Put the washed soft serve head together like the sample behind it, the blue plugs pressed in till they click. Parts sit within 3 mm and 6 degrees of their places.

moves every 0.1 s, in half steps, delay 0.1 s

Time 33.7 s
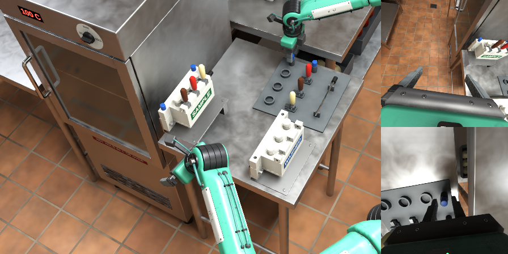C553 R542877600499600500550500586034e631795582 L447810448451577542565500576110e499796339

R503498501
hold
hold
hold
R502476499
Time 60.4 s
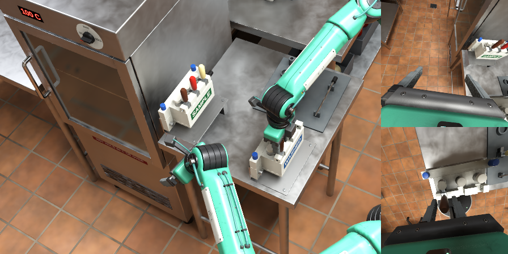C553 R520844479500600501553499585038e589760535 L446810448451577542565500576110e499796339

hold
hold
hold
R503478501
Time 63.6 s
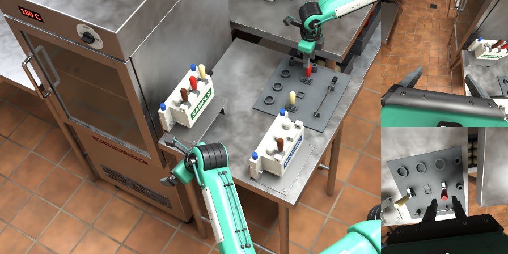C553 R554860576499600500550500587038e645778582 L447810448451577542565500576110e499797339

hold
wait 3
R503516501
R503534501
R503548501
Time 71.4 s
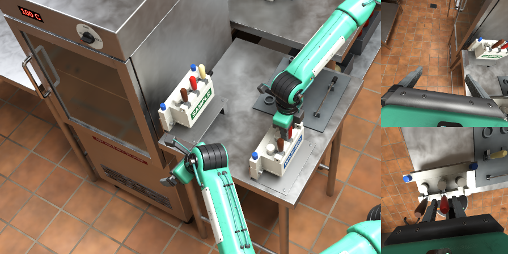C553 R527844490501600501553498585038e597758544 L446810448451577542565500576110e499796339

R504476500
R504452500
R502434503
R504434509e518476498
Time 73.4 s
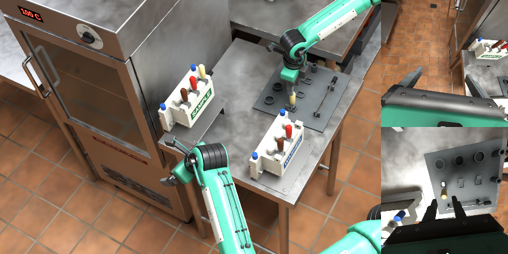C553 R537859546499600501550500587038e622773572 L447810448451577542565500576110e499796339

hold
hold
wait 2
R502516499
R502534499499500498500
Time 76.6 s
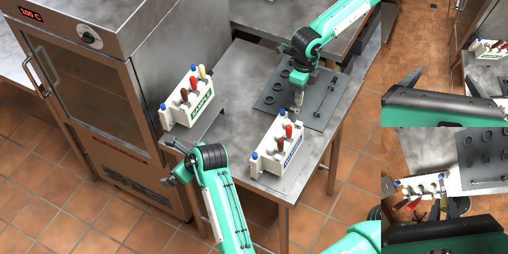C553 R539835513489598484552519584020e625761568 L446810448451577542565500576110e499796339

R505502449491500504500
R504516473
R503518491e491502497
R503512498
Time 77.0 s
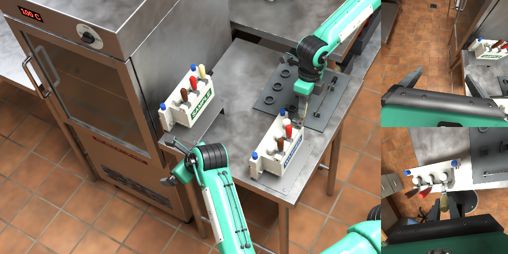C553 R540835502487597478551525582020e622761567 L446810448451577542565500576110e499796339

hold
hold
hold
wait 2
R504500502
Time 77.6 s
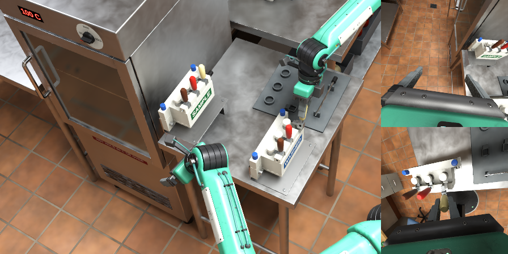C553 R540836502487597478551525582020e622761566 L446810448451577542565500576110e499796339

hold
hold
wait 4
R504502500499500503500
R504508500
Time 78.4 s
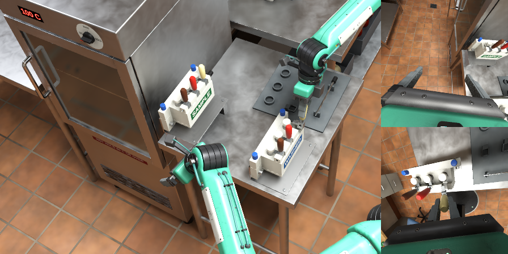C553 R540837502487597478551525582020e622761566 L447810448451577542565500576110e499796339

R504512502
R504512502502500499500
R501510497512500492500
R496504491521500489500
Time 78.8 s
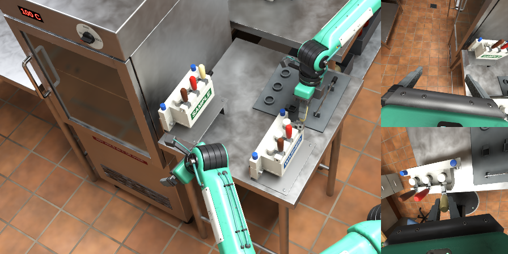C553 R540839502486597478551526582020e622762567 L447810448451577542565500576110e499796339

R497502492518500491500
hold
R503498501
hold
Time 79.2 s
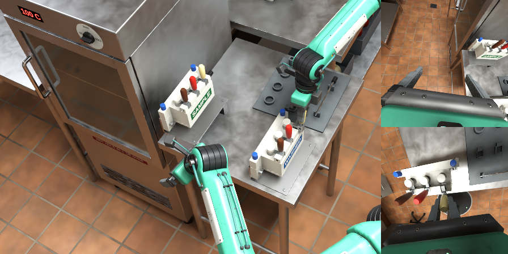C553 R539840501492599489552513584020e616758561 L446810448451577542565500576110e499796339

R502498499502500499500
R498506494512500492500
R496512491520500487500
R494514494518500488500
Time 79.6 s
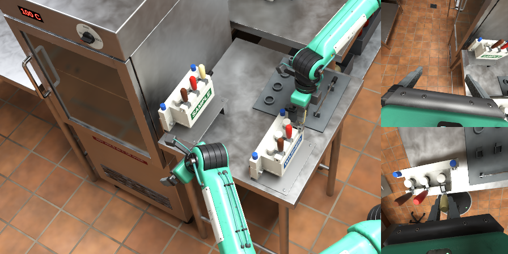C553 R539841501494599491553511584020e614758559 L447809448451577542565500576110e499796339

R491510501511500495500
R490506507
R489502509e491504497
R491500508e493504497
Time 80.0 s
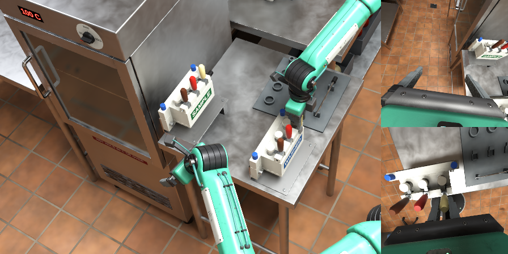C553 R537843500500600501553500585020e608757553 L446810448451577542565500576110e499796339

R494500506
hold
R501498502
hold
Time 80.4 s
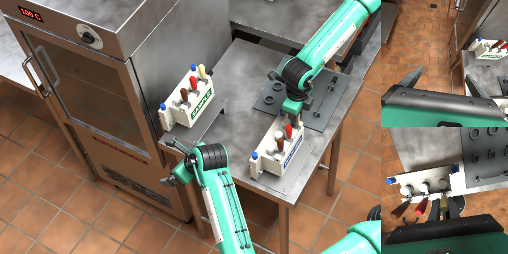C553 R535844502500600500553500585020e607757553 L446810448451577542565500576110e499796339

hold
R501498502500500500518
hold
R503498501
hold
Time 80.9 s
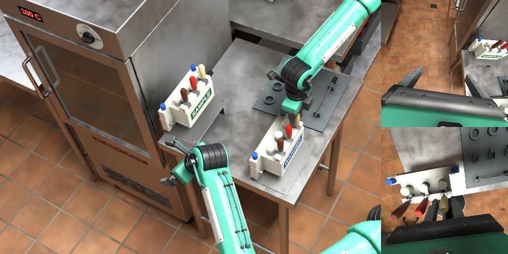C553 R535844502500600500553500585038e607757553 L446810448451577542565500576110e499796339

hold
hold
hold
hold
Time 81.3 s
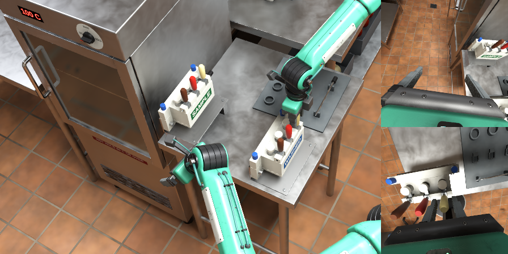C553 R535844502500600500553500585038e607757553 L447810448451577542565500576110e499796339

hold
hold
R503476501
R503452501
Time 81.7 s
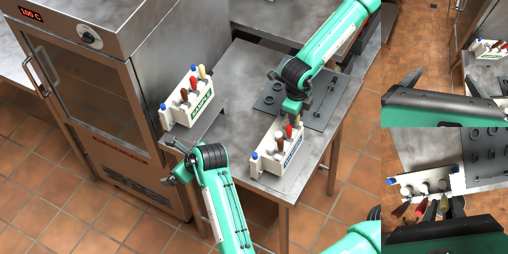C553 R535844502500600500553500585038e607757553 L446810448451577542565500576110e499796339

R504432500497506499500
R507426503494512499500e523476499
R512430511489520498500e533480510
R520440523483528496500e540492524
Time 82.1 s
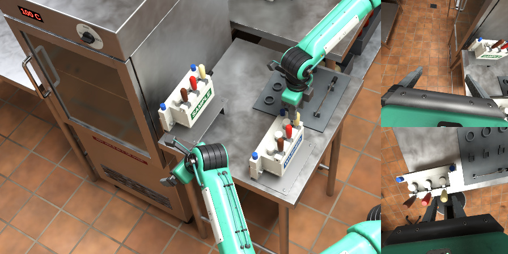C553 R535832502500600498556501583038e611753553 L447810448451577542565500576110e499796339

R528460536481532496500e547506539
R533480548481532496500e551514546
R537498550480532494500e552520547
R537508550480534494500
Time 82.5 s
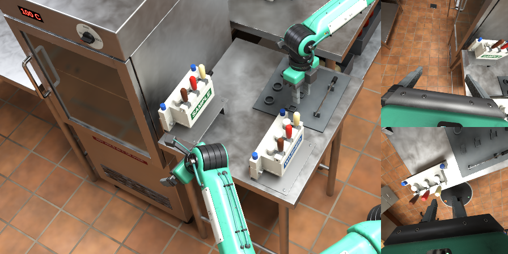C553 R540823509501599486572509568038e621753560 L447810448451577542565500576110e499796339

R539518556481534496500
R543526563481534496500
R547536569481532496500e570542550
R551544574480532494500e573544546
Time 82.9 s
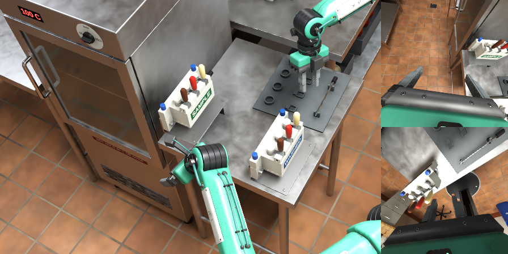C553 R547826520499596471587515547038e634759571 L446810448451577542565500576110e499796339

R553548578480532494500e576550544
R552550581481534496500e578552540
R553550582482534495500
R553550582482532495500
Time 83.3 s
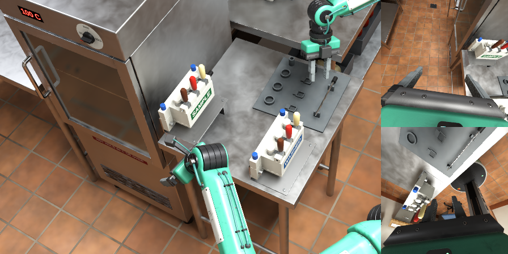C553 R557836536494591458596517523038e651769580 L447810448451577542565500576110e499797339

R553550582481532496500
R552552581481532496500e569552518
R548550578482534495500e563548512
R543550574482534495500e558546508
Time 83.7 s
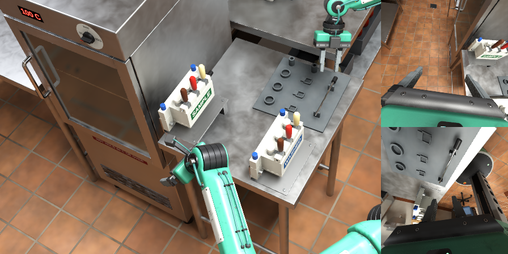C553 R568847554485584448599515497038e668781585 L447810448451577542565500576110e499796339

R541550567481532496500e553560508
R536552560481532496500e545562507
R533560555482532495500e535550503
R529568548482532495500
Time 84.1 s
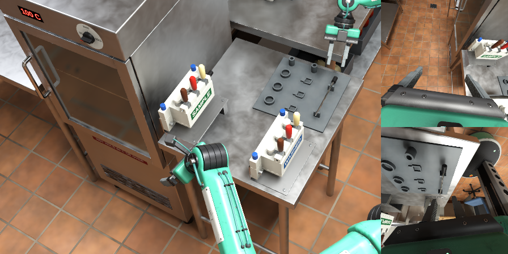C553 R576858568475577442595510472038e680792586 L447809448451577542565500576110e499796339

R522568534485528495500
R514564522488524496500
R505548508492514498500
R502532503
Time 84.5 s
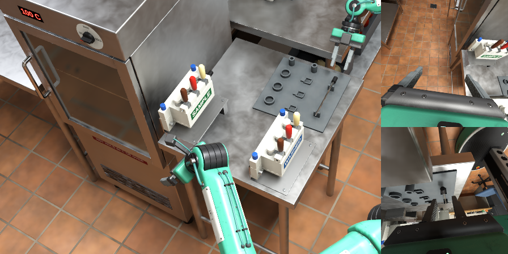C553 R580872576465571439588502452038e684800586 L447809448451577542565500576110e499797339

R501514497500502500500
hold
hold
R502498499
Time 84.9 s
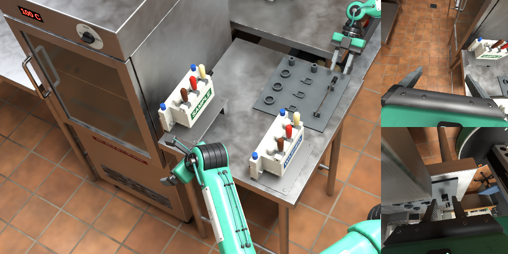C553 R580876576464570439586501450038e684802587 L447810448451577542565500576110e499797339

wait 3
R499498498
hold
R501498497
hold
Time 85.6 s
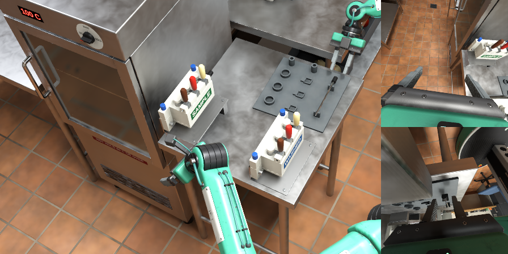C553 R580876576464570439586501450038e684802587 L447809448451577542565500576110e499797339

hold
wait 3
R496506491
R488514482500498500500
R486522475
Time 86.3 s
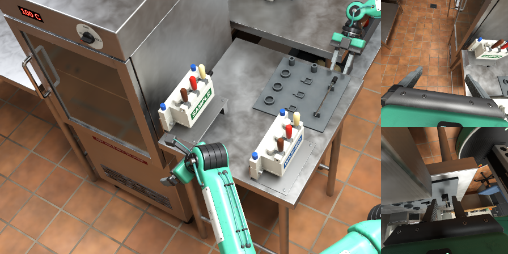C553 R580877576464570439586501450038e683802587 L447809448451577542565500576110e499797339

R486526475e474504505
R491520479
R494512487
R498510489500500500462
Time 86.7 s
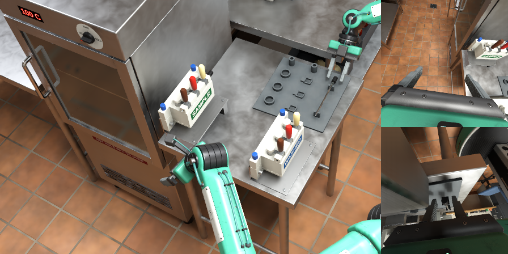C553 R577881571464571439587501450038e680803587 L447809448451577542565500576110e499796339

R499510491
hold
hold
hold
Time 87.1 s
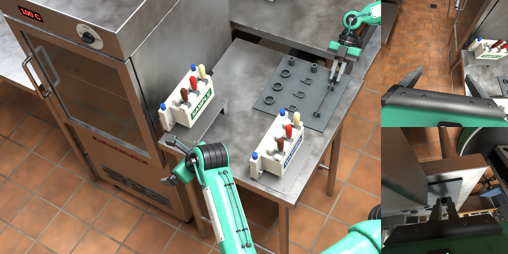C553 R576881571464572440587502450015e679802587 L447809448451577542565500576110e499796339

hold
R500490493
R499470491
R495438484
R490418478500502500500e507466496
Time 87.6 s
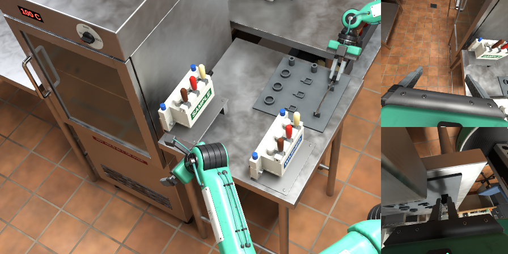C553 R576878570464571439587501450015e680802587 L446810448451577541565500576110e499796339

R483414463e500460496
R475422450501504497500
R467434438501504497500
R464446433502504499500
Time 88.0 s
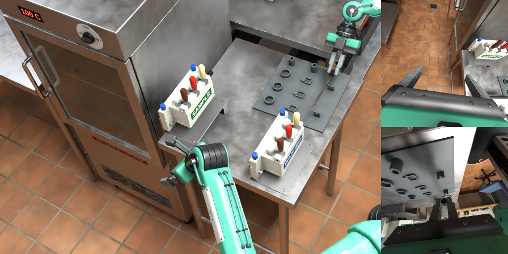C553 R572861562464572440586500448015e681795586 L447809448451577542565500576110e499797339

R467464438
R471480447e465480501
R481492463
R488496477
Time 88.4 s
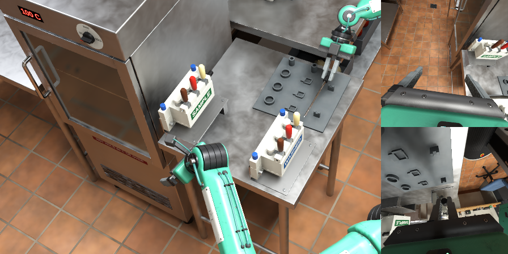C553 R565855550463572441585500447015e676790586 L447809448451577542565500576110e499796339

R495498489
hold
hold
hold
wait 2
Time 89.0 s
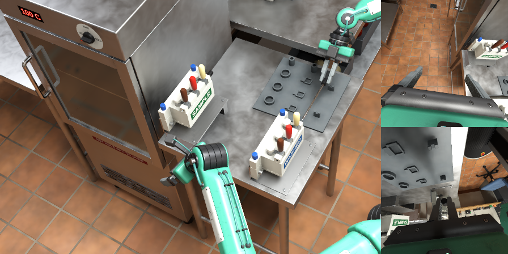C553 R563855548463572441585500447015e673789586 L447810448451577542565500576110e499796339

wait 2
R497500492
R493500485498502501500
R491500482
R492498484
R495498484500500500500
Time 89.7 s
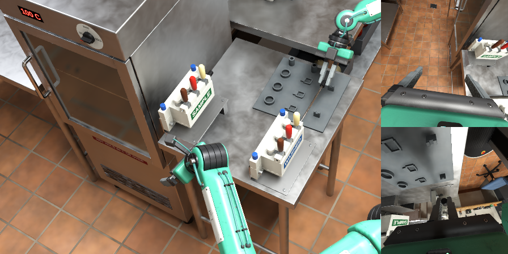C553 R562855545463572441585500447015e672789587 L447810448451577542565500576110e499796339

R496498486
hold
hold
hold
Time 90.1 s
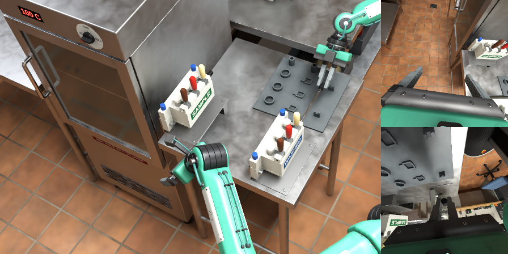C553 R560855543463572441585500447015e670788587 L447810448451577542565500576110e499796339

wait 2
R492498484
R481498467
R475498454e455482496
R473498451e452482496
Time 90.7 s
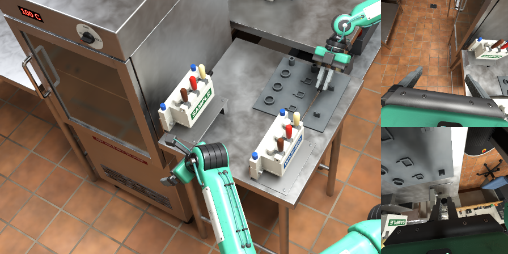C553 R559855540463572441585500447015e667787587 L447809448451577542565500576110e499796339

R470498450
R470498450
R473498451
R473498451
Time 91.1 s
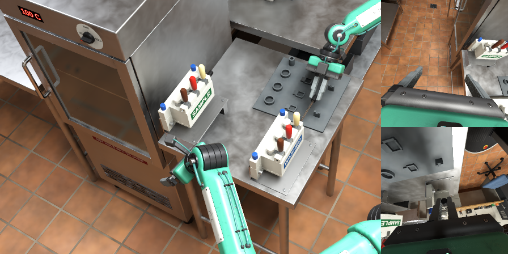C553 R552855530463572441585500447015e657784586 L447810448451577542565500576110e499796339

R472498449
R470498450
R471498452e444482484
R475498454e449482483
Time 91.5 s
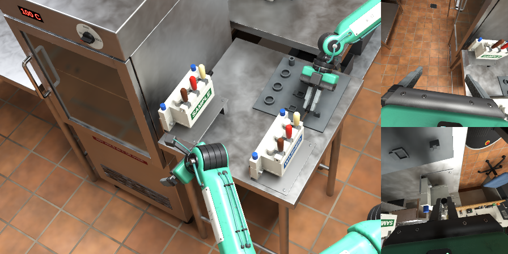C553 R546855519463572441585500447015e647782584 L447810448451577542565500576110e499796339

R479498461
R483498470
R489498479
R492498484
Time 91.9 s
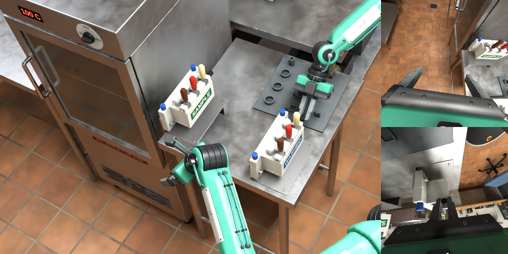C553 R540855511463572441585500447015e638778581 L446810448451577542565500576110e499796339

R498498489
hold
hold
hold
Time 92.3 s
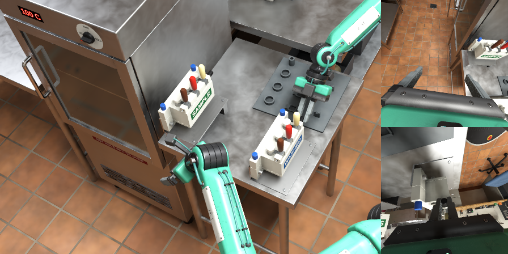C553 R540855510463572441585500447015e636778580 L447809448451577542565500576110e499796339

R500498496500500500524
hold
hold
hold
hold
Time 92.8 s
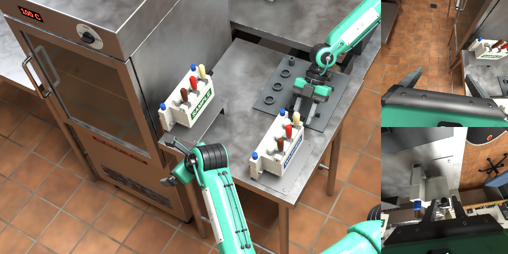C553 R539855509463572441585500447039e636777580 L446810448451577542565500576110e499796339

hold
R504498500
R506496501
R510484512
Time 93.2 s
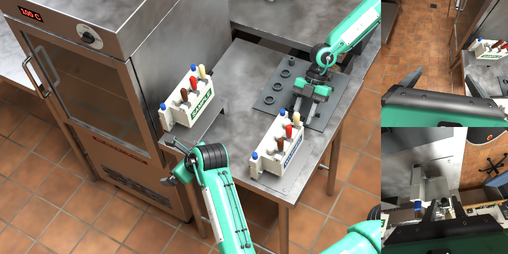C553 R539855509463572441585500447039e636777580 L447810448451577542565500576110e499796339

R519466526498500501522
R529442541
R534428549500500500500
R530426547
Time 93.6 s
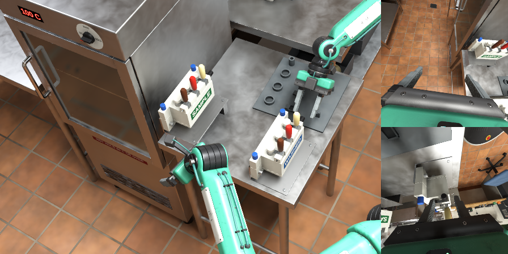C553 R542849514463572441585500447060e643777581 L446810448451577542565500576110e499796339

R525436539e546484501
R517454527
R513470516
hold
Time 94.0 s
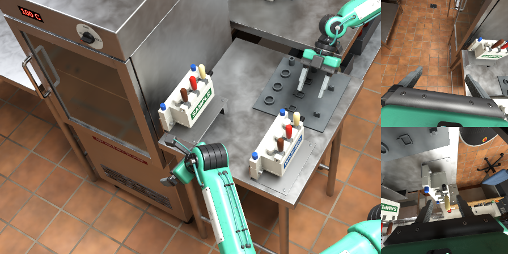C553 R547836522463572441584500446061e654773582 L447809448451577542565500576110e499796339

R504494502
hold
hold
hold
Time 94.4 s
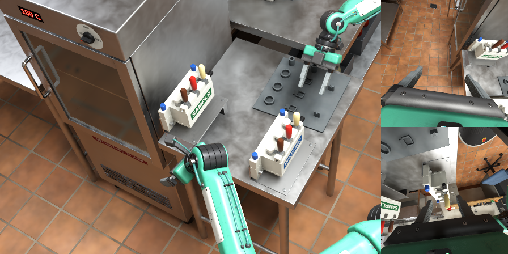C553 R548834523463572441585500447061e655773582 L447810448451577542565500576110e499796339

hold
R504500500
hold
hold
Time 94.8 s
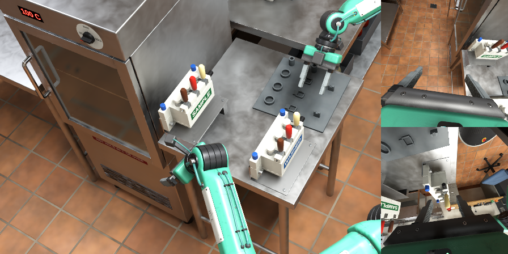C553 R548834523463572441585500447061e656773582 L447810448451577542565500576110e499796339

hold
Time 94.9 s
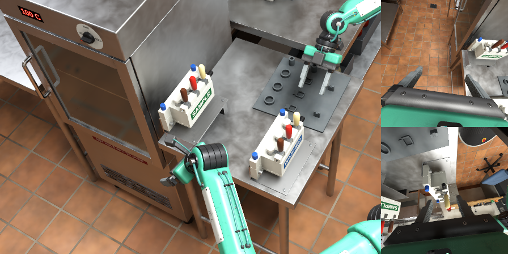C553 R548835523463572441585500447061e656773582 L447810448451577542565500576110e499796339

hold
hold
hold
hold
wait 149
done
